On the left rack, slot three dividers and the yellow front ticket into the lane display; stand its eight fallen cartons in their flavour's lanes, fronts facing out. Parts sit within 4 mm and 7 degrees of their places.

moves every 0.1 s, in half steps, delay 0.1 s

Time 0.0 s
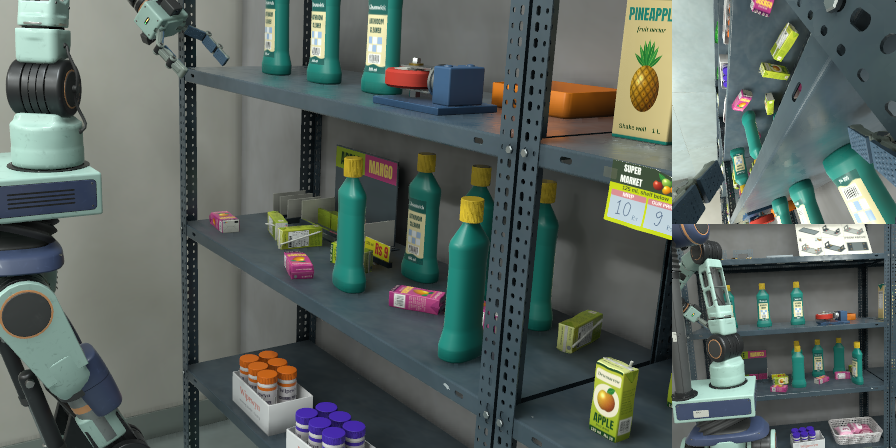C515 R432535723568567472547488587138e371451664

hold
R502494494498502498500
R507486486496506494500
R505480476496512490500
R501478470497514488500
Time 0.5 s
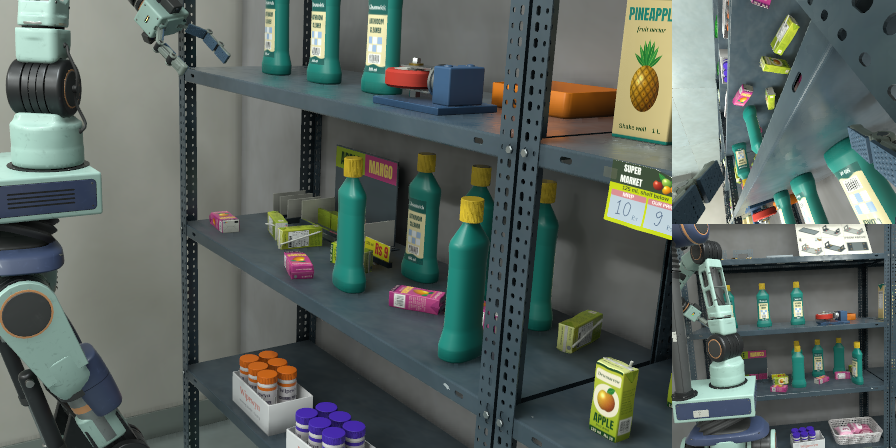C515 R433532719570563467552487584138e371451664

R492482462496520490500
R480490453496528494500
R466496448496534498500
R456498446498536500500
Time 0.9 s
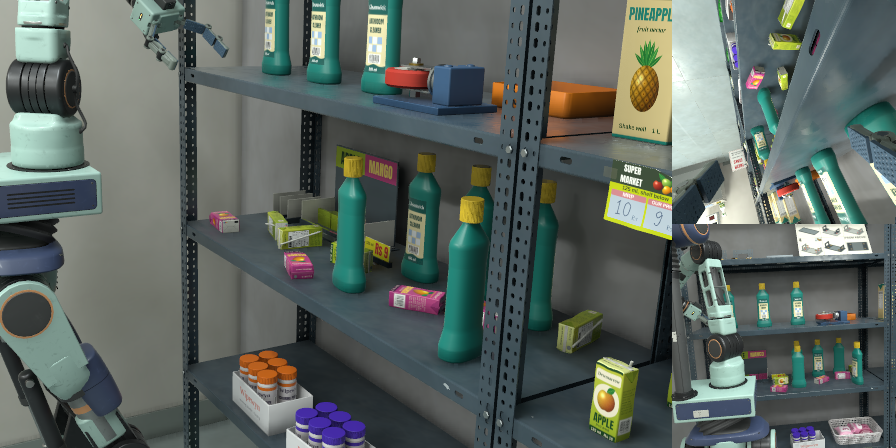C515 R429530710565560453566486574138e371452665

R448500448500538500500
R442502449500540500500
R440506457500540502500
R437512467504538504500
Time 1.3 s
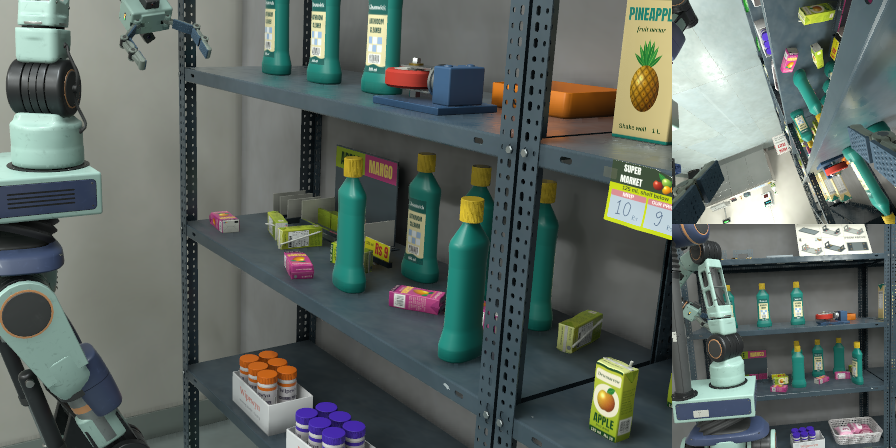C515 R417530700550560437584486553138e371452665

R439516479506532506500
R448520492508526506500
R452530508514522509500
R447542524520520511500
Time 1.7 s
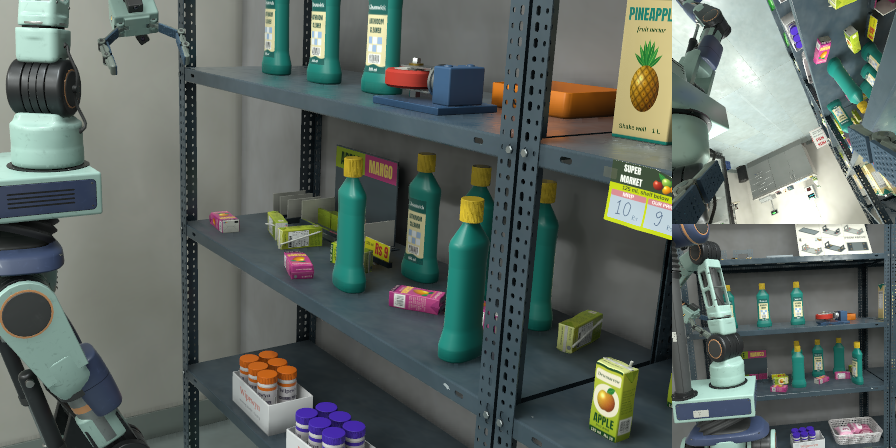C515 R405535698533567433593487534138e371452666

R448544534524518511500
R452542538524518511500
R464534532520514509500
R477522523514508505500
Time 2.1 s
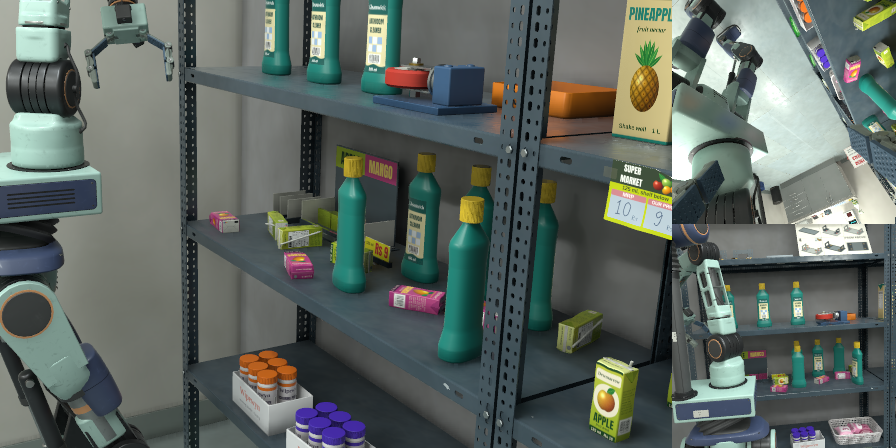C515 R395544705520578441597490520138e371452667

R487512513510504502500
R494504506
hold
hold
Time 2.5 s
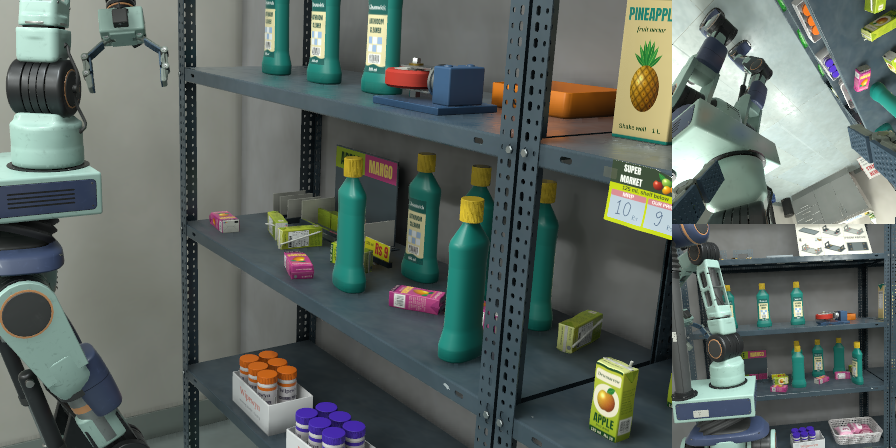C515 R393545707519581444598490518138e371452667

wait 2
R502502500498502498500
R502502498498504496500
R500504498498504494500
R500504498496504490500
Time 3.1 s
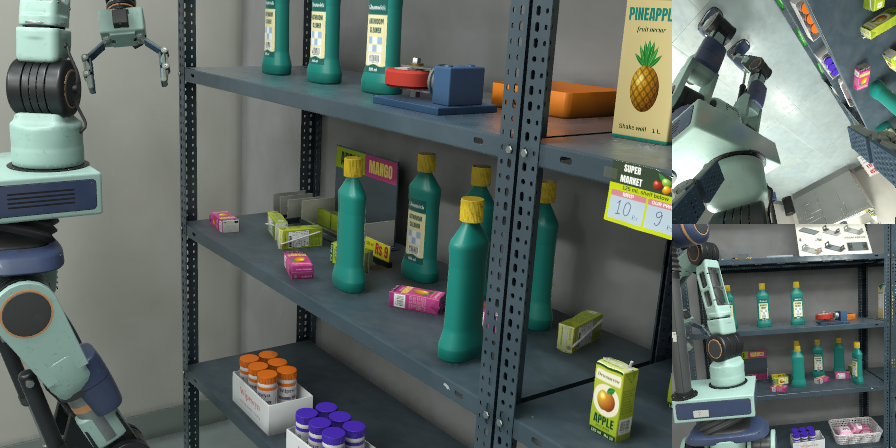C515 R393545706519580443598488516138e371452668

R500506498497506488500
R500508500497506488500e509504512
R500508498497508486500e515504513
R504508498499508484500e513504515
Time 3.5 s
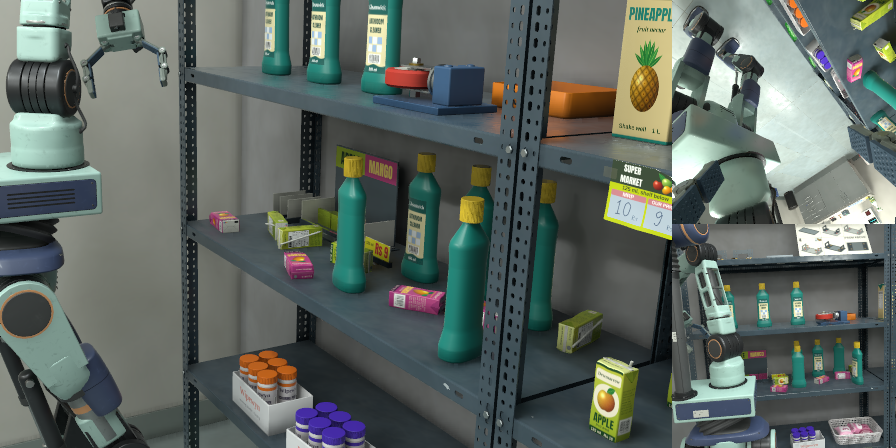C515 R393547706524577440597479512138e372453671

R502510498499508482500e513504517
R500510498499510480500e517506519
R502510500501510480500e519506517
R502510502503510478500e523506515
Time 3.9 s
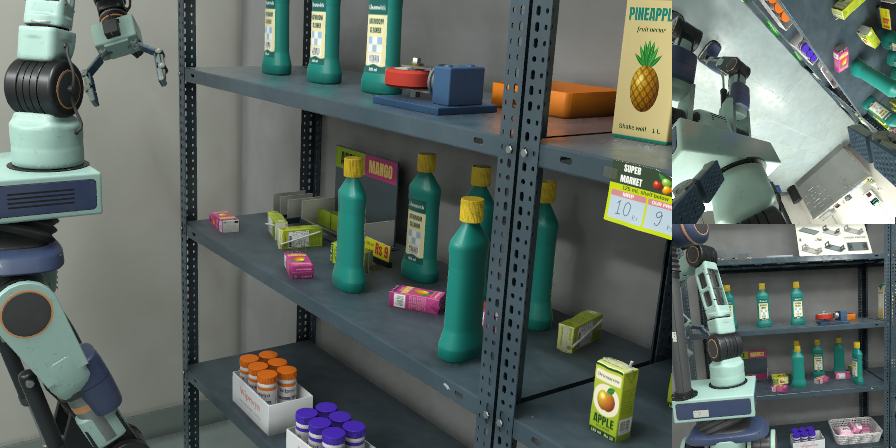C515 R394549706531571437593463505138e376454675

R500510502505510478500e525508515
R502508502507510478500e529508513
R502506504509510478500e534508510
R502506506511510478500e536508508
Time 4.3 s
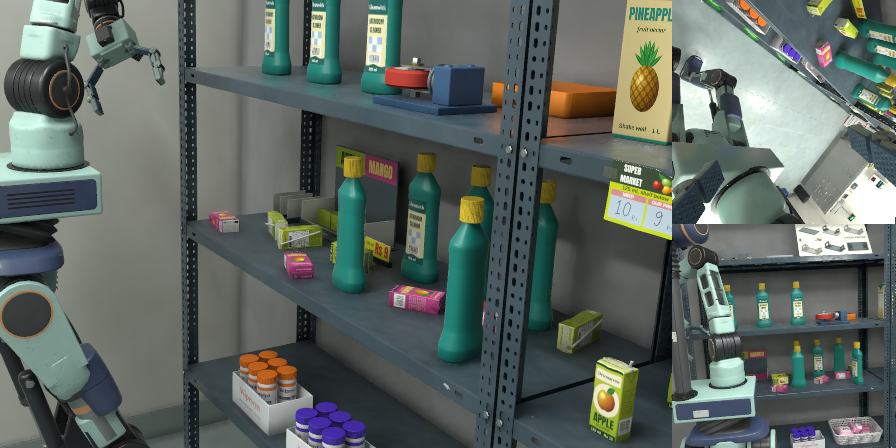C515 R394551706538569438586450497138e382456677

R502504508515510481500e538508504
R502502510519512481500e542508498
R501498512523514481500e544508494
R501494514525514481500e545510490
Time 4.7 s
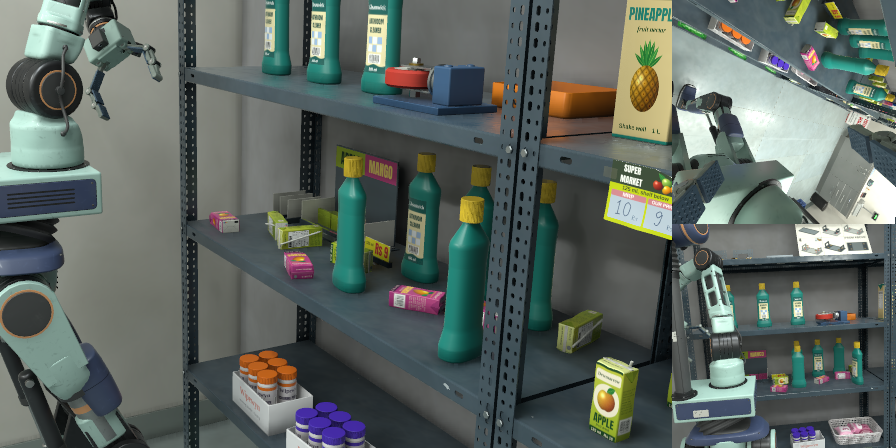C515 R394551708544570443577438483138e391457677

R501490514527514481500e545510486
R503488516531516483500e545510480
R505482518535516486500e545508474
R505478516535518486500e543508470
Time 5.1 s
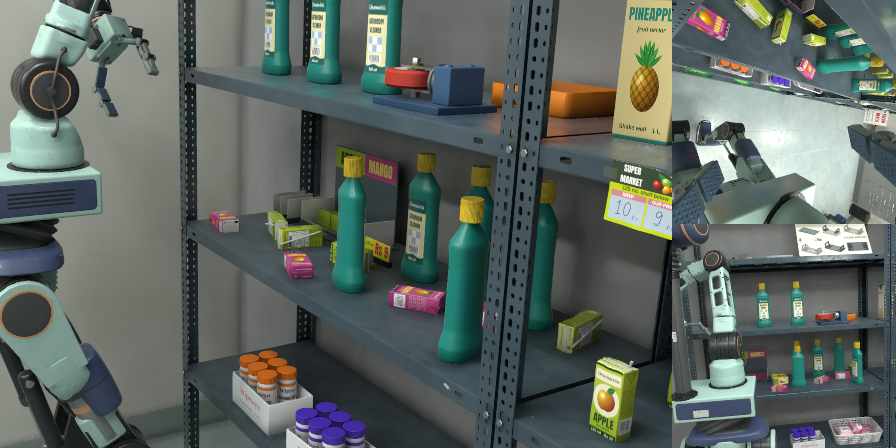C515 R395548712548576456563435457138e400459673

R505474516537520486500e542508468
R505470516539520488500e538508466
R507466514539520488500e536508462
R509462512539520488500e530508459
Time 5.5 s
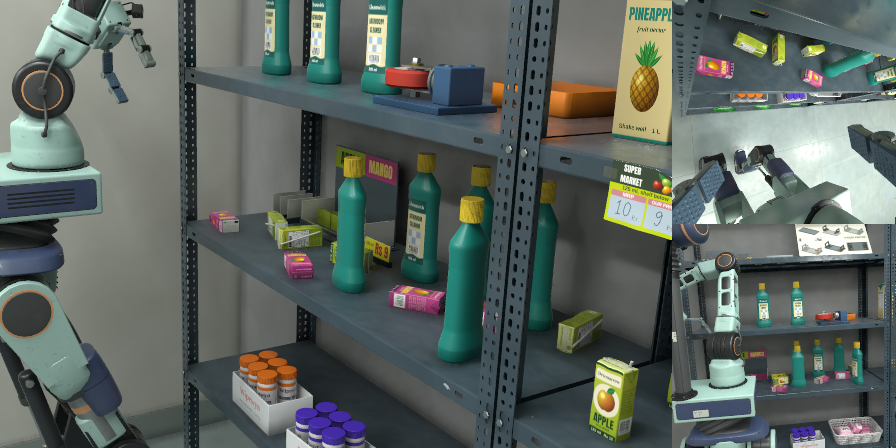C515 R396543715550581470551444434138e409461665

R510460510539520490500e526508457
R510458508538522492500e522506457
R512458507536522492500e518506459
R512458505534520492500
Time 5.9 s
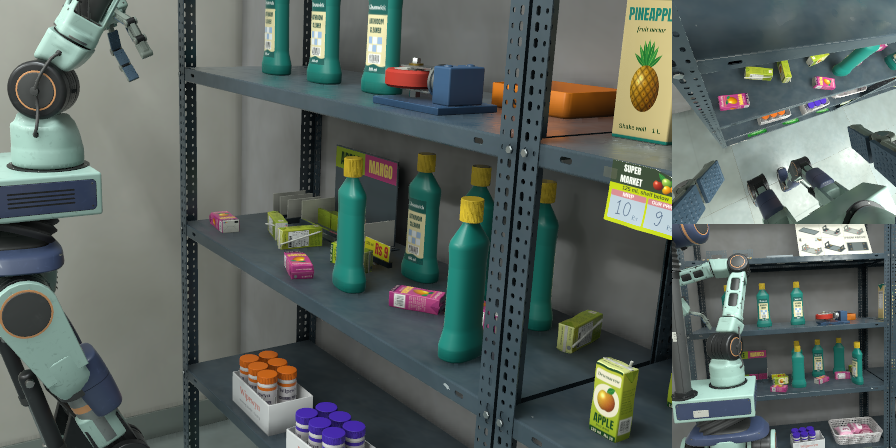C515 R398534717552584486535464414138e414463655

R510460502532518494500
R508464500530516495500
R508466498526514495500
R508470498522512495500
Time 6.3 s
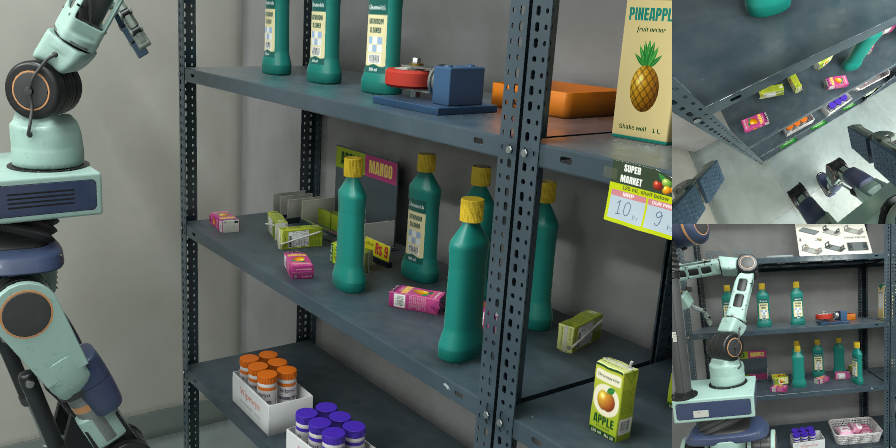C515 R401525718555584501521488403138e417464647

R506476498518512497500
R504480498514510497500
R502486498510506498500
R502492500506502498500
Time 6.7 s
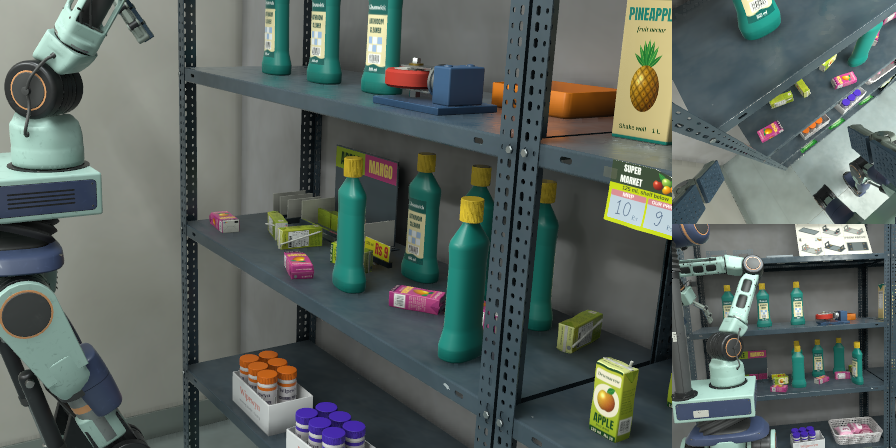C515 R401520717557582507514498401138e418465643

hold
R500500500
hold
hold
hold
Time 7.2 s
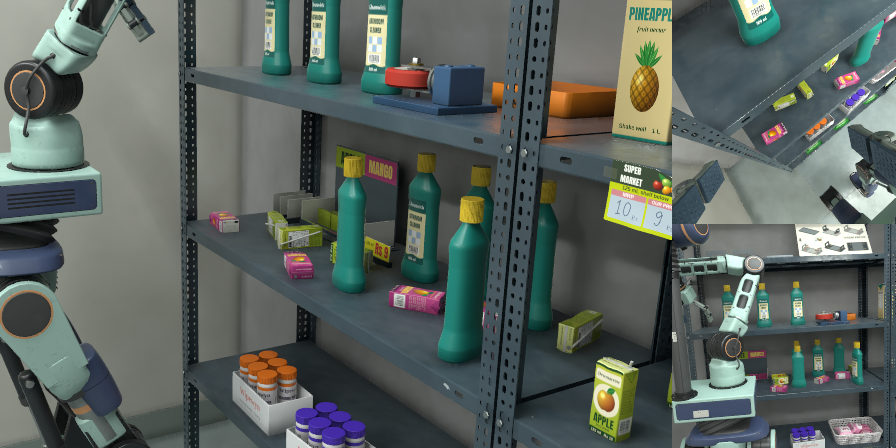C515 R402520717557582508514500401138e418465643

R500502500
R500508500e496506498
R500516500e496514498
R500524500e498524498
R500530500e500532500
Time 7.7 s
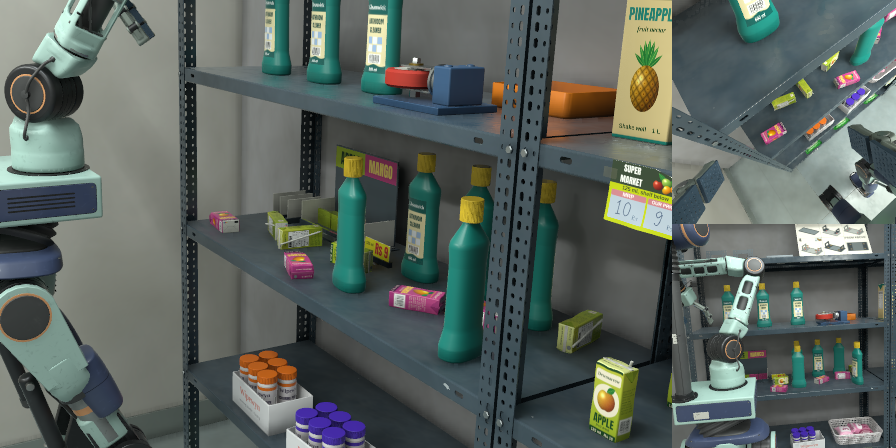C515 R402524717557582508514500401138e417468643

R500536500e500538500
R500542500e500540500
R500548500e500540500
R500550500e500540500
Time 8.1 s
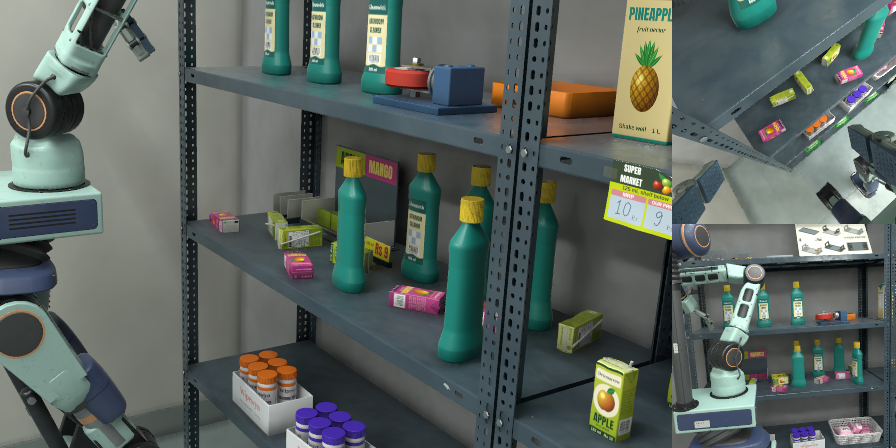C515 R402533717557582508514500401138e417476643

R500546500e500540500
R500540500e500540500
R500538500e500542500
R500540500e500542500
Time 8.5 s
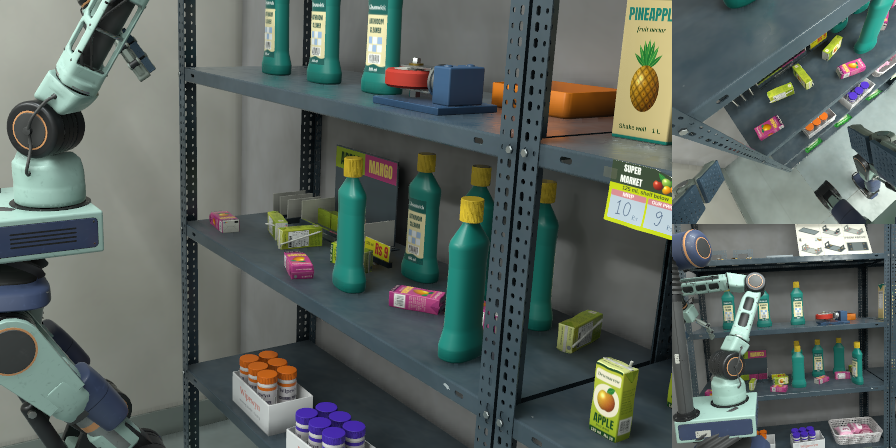C515 R402543717557582508514500401138e417485643

R500542500e500542500
R500542500e500542500
R500540500e500542502
R500540500e500542502
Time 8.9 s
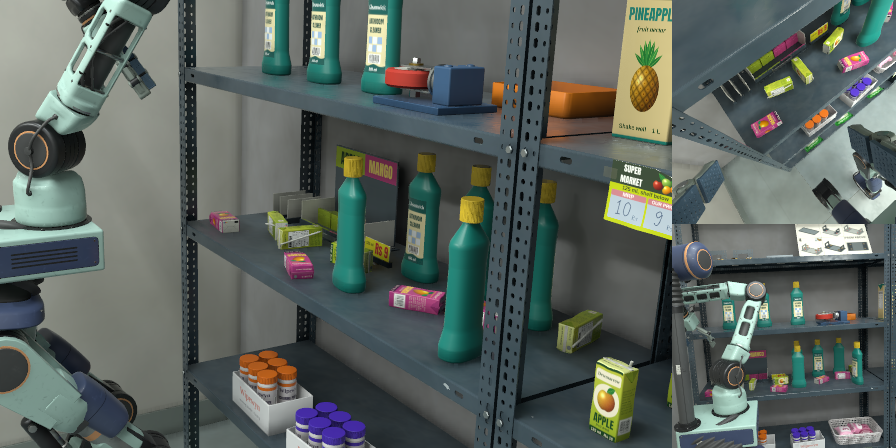C515 R402551717557582508514500401138e417494643

R500540500e500542500
R500542500e500542500
R500542500e500542500
R500540500e500542500
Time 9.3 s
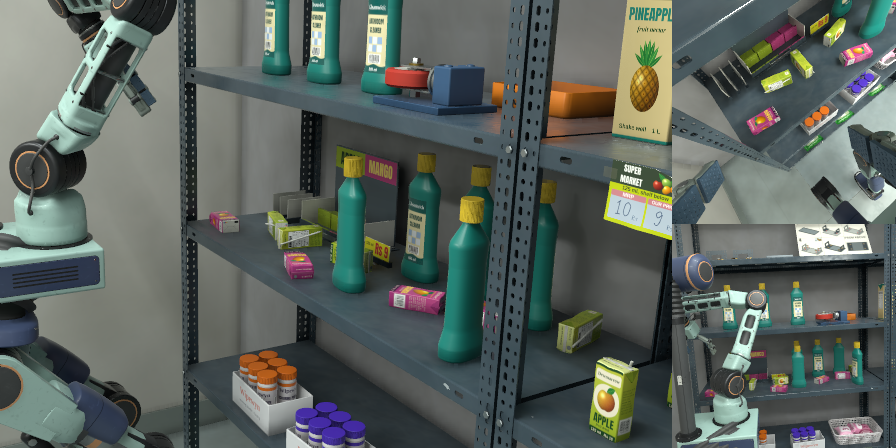C515 R402560717557582508514500401138e417503643

R500542500e500542500
R500542500e500542500
R500542500e500540500
R500542500e500540500
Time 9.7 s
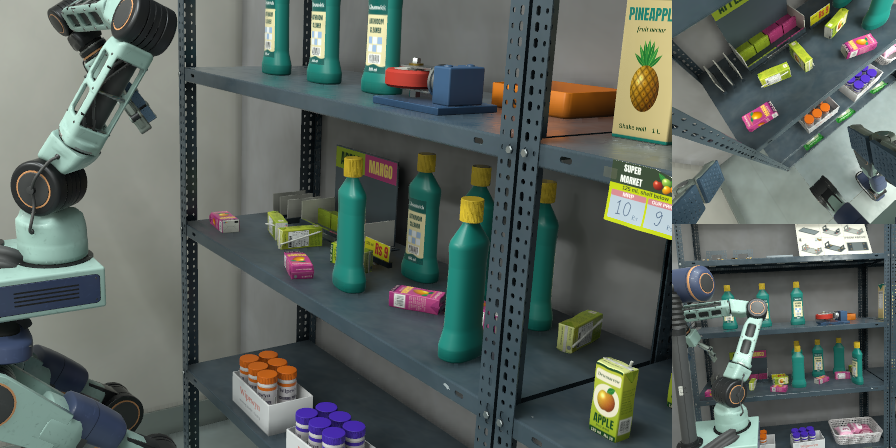C515 R402571717557582508514500401138e417512643

R500540500e500540500
R500536500e500540500
R498540500e500540500
R498540500e500542500
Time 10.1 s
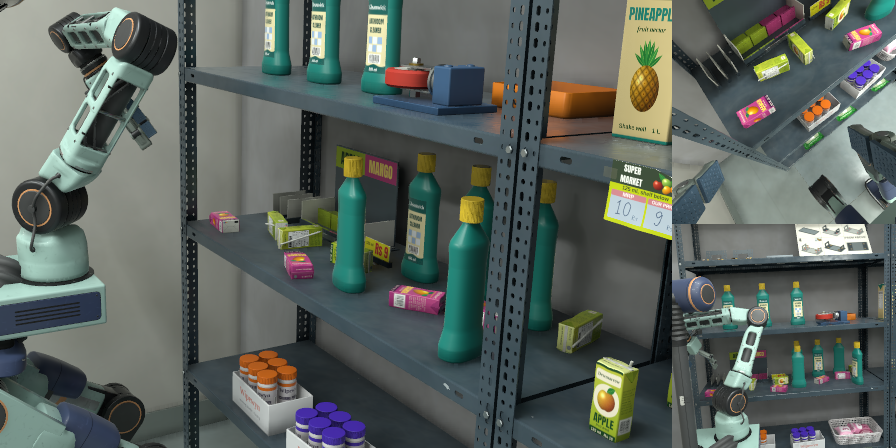C515 R402580717557582508514500401138e417521643

R500540500e500542500
R500540500e500542500
R500540500e500542500
R500542500e500542500
